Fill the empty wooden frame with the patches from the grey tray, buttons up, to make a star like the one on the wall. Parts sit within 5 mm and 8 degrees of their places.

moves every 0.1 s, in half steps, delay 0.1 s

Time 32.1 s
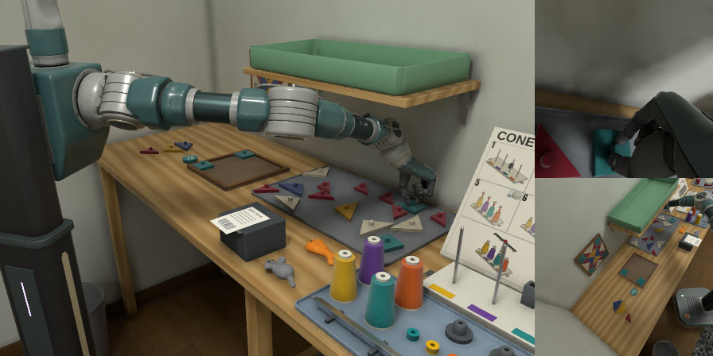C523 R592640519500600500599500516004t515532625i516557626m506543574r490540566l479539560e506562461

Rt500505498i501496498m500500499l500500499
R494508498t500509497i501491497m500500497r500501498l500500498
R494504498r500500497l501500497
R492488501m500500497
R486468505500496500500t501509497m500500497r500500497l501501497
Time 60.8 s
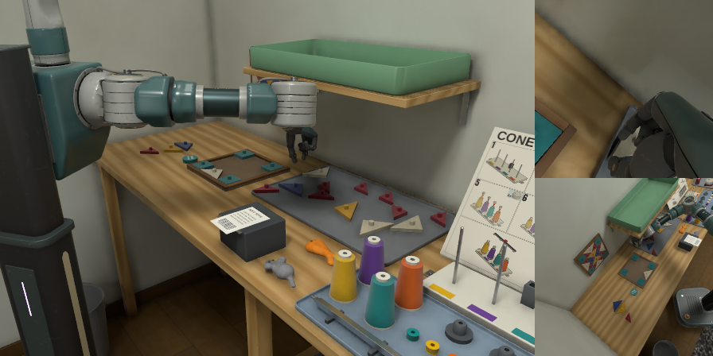C523 R524631582500600500574501567012t515528624i515566626m506543574r490540566l479539560e508562482

R566500493
R544504495
R524504496
hold
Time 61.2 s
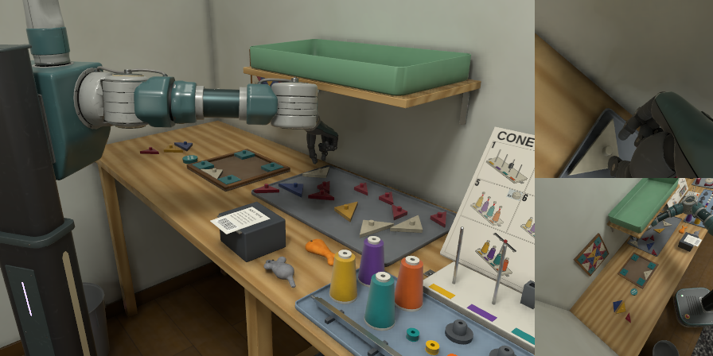C523 R537631581500600500574500568012t515528624i515566626m506543574r490540566l479539560e508562481

hold
hold
R496514500
R496528504
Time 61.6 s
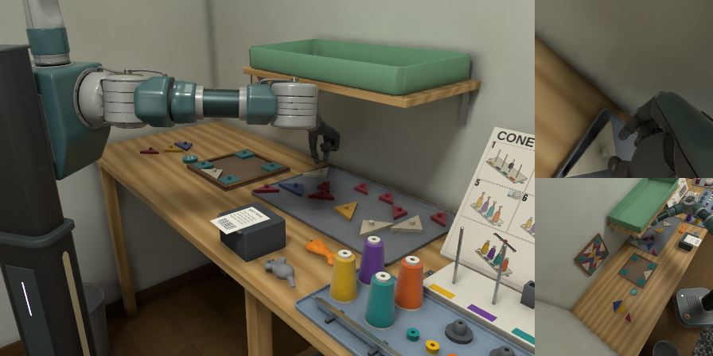C523 R537631581500600500574499568012t515528624i515566626m506543574r490540566l479539560e508562481

R496534504e498506532
R496530500e498506526
R496520498500498500500
R496516496
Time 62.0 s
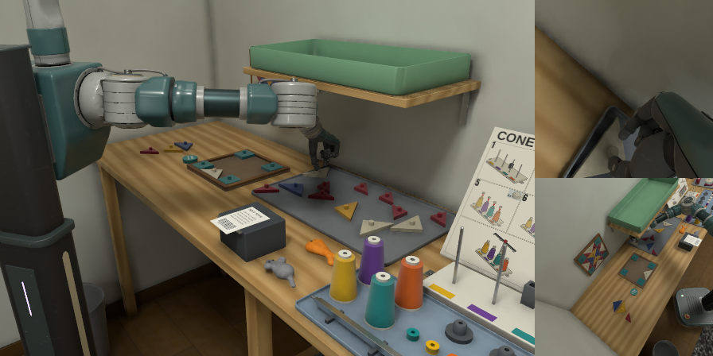C523 R538638582500600500574500568012t515528624i515566626m506543574r490540566l479539560e508563483

hold
hold
R496500498
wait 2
Rt500504501i500494500
hold
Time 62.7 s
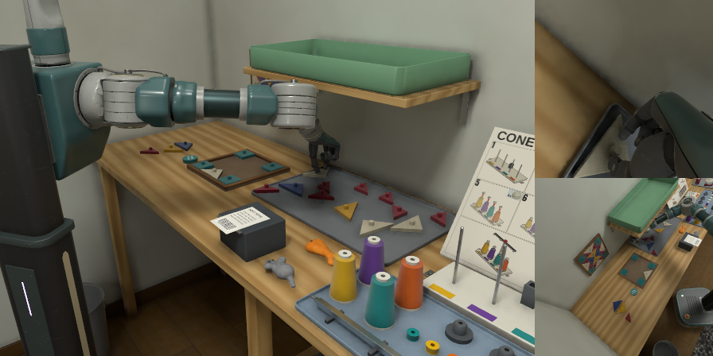C523 R538639582500600500573500568012t515528624i515566626m506543574r490540566l479539560e508564484

Rt500504500i501493500
Rt500506500i501493500
Rt500506500i501494500
Ri500495500
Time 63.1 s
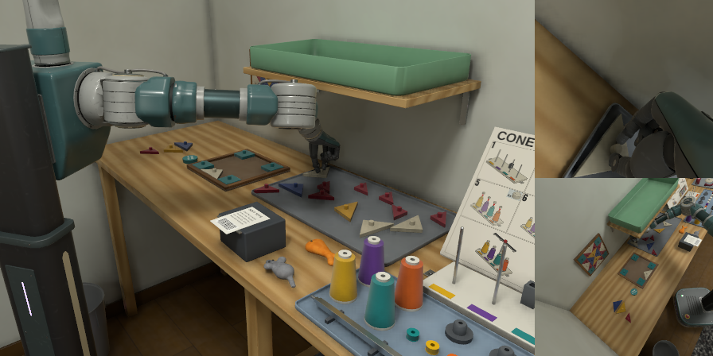C523 R538639582500600500573500568004t515532625i516560626m506543574r490540566l479539560e508564484

Rt501504498i501494498
Rt501508497i502490496m500500497r500500498l500500498
R494492498t501509496r500500497l501500497
R492474499t501512497i502489497m500500497
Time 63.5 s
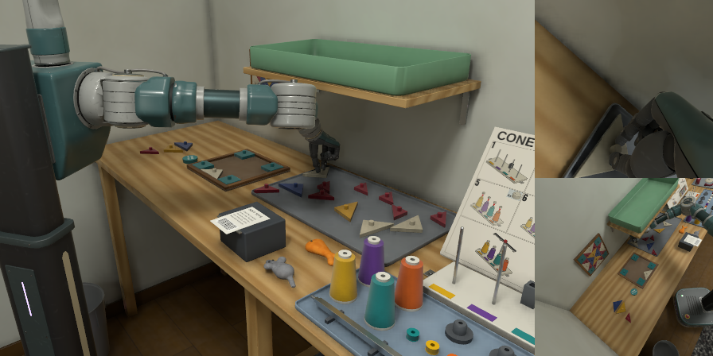C523 R538639582500600500573500568002t515533625i516557626m506543574r490540566l479539559e508564484

R474460506500502500500i501490497m500500497r500500497l501501497
R449456516m500500497r500500497
R416468532500504500500
R393482542500504500500i502489496m500500497r500500497l500500498
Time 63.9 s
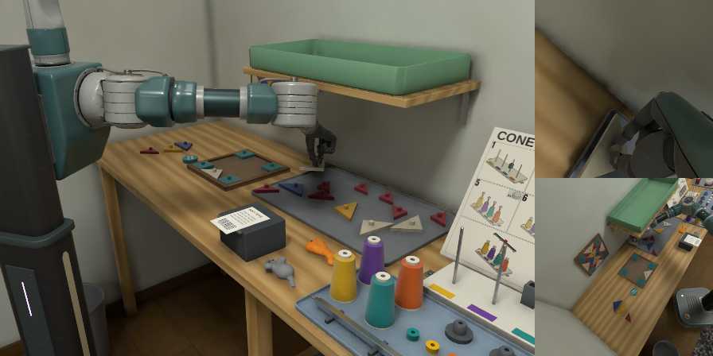C523 R533633583500600500574500567001t514534625i516556626m506544569r490540561l479540555e508562484

R377498547500506500500e491508569
R373502547e487508575
R373500549500506500500t502511497m500500497r500501498l500501498e482510584
R373498547e478512584
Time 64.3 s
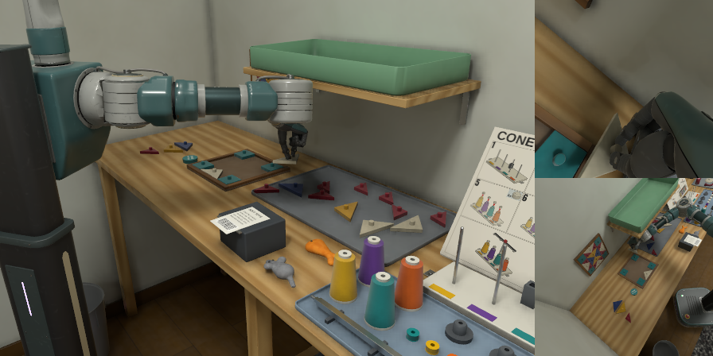C523 R511631592501600501576499565001t514534625i516556626m506544566r490540559l479540553e507563494

R375494547498506502500e472508588
R375488547m500501498r499501499l500501499
R379488547500506500500
R381498545500506500500
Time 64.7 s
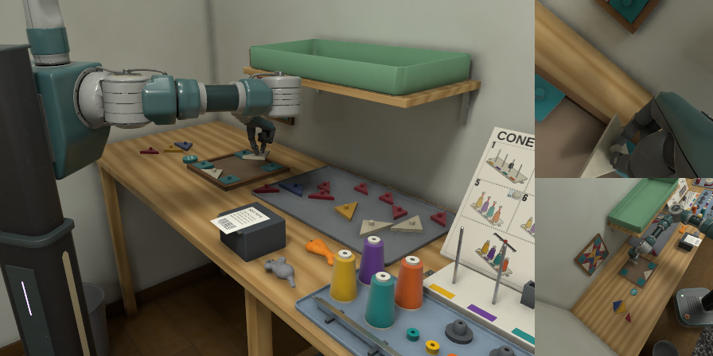C523 R487630602500600500578500562001t514534625i516556626m506544564r490541557l479541552e502564511

R393508540r500501499e453516578
R410512533500504500500e455512567
R431510523
R453510515500502500500
